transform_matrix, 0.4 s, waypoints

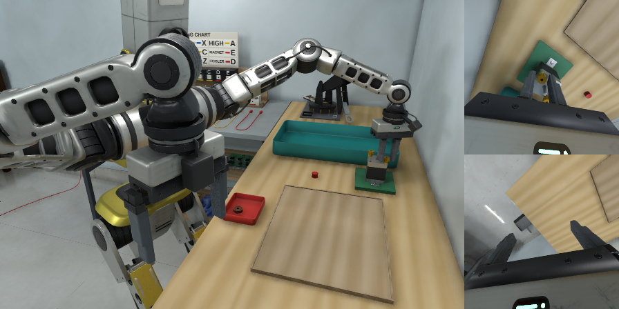R 462 -257 1099, 0 0 -100, 0 100 0, 110. L 447 550 907, 0 0 -100, -70 -71 0, 26. Base. Camera 758 -473 1369, -63 65 -42, 73 68 -3
right matrix: -1.000 0.000 0.000 0.462 0.000 1.000 0.000 -0.257 0.000 0.000 -1.000 1.099; gripper: 0.110
left matrix: 0.713 -0.701 -0.004 0.447 -0.701 -0.713 0.001 0.550 -0.003 0.002 -1.000 0.907; gripper: 0.026
base: 0.000 0.000 0.000

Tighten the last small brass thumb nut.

left matrix: 0.896 -0.444 -0.003 0.446 -0.444 -0.896 0.000 0.549 -0.003 0.001 -1.000 0.907
